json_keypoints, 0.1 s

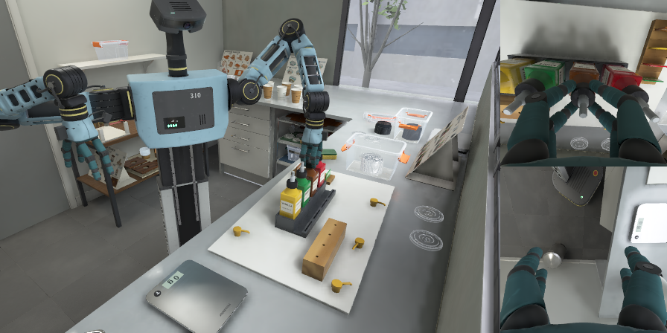R 280 -301 303, 0 0 -100, 83 56 0, 112, tips 19 -66 131, 19 66 131, -19 66 131, -19 -66 131. L 281 401 186, 0 0 -100, -63 77 0, 17, tips 19 15 132, 19 -18 132, -19 -16 132, -19 14 132. Base. Camera 1114 -191 667, -82 35 -45, 39 92 0
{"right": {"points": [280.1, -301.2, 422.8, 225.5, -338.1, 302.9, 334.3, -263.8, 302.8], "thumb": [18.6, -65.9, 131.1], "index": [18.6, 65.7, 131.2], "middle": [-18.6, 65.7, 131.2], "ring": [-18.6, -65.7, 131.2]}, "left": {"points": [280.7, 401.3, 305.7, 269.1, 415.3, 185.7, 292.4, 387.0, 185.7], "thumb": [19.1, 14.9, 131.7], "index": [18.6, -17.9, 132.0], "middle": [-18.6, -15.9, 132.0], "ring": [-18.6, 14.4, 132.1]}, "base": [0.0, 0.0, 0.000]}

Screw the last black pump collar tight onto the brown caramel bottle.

{"right": {"points": [280.1, -300.4, 422.9, 225.5, -337.4, 302.9, 334.2, -263.2, 302.8]}, "left": {"points": [280.7, 401.5, 302.7, 275.4, 409.9, 182.7, 285.9, 392.8, 182.8], "thumb": [18.1, -5.4, 122.1], "index": [18.6, 11.1, 116.4], "middle": [-18.6, 11.8, 116.4], "ring": [-18.6, -12.3, 116.4]}, "base": [0.1, -0.1, 0.000]}
